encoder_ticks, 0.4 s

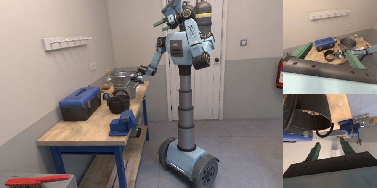R joints 2 31 -25 122 5 -53 16, 470 -186 1088, 83 20 -51, -35 92 -20, 64. L joints 63 27 -6 128 -94 89 -2, 372 105 1535, 41 -87 -27, -90 -34 -26, 110. Torso joints 514. Camera 1296 1116 1506, -55 -78 -30, -79 60 -9
2072,2405,1758,3439,2100,1441,2231,64,2767,2355,1980,3508,984,3064,2031,110,514

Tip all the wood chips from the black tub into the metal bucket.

2122,2395,1747,3373,2216,1373,2235,64,2767,2355,1980,3508,984,3064,2031,110,514
